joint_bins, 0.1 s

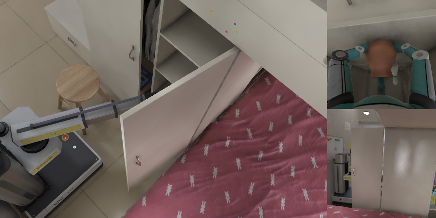R joints 27 153 154 12 -60 -83, 844 -357 557, 53 -7 -85, 53 80 27, 66, tips 0 -43 146, 35 20 146, -35 19 146. Torso joints 286. Camera 64 -782 2356, 34 22 -91, 69 -72 9

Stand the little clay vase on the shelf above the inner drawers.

128 129 129 126 127 129 92 128 123 129 133 131 129 122 130 129 128
